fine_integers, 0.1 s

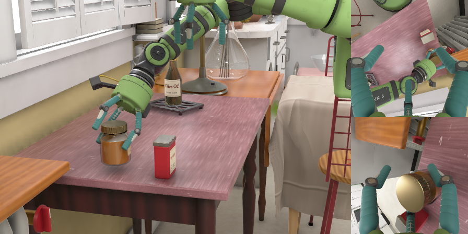R 598 88 83, 27 69 -67, 68 -63 -37, 78. L 414 6 279, 0 0 -100, 0 100 0, 102. Camera 150 1100 429, 27 -93 -26, -96 -27 -1
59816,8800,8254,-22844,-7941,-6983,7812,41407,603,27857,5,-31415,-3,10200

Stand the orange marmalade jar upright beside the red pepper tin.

59821,9146,8135,-22852,-7935,-7001,6556,41344,550,27880,5,-31418,1,10200
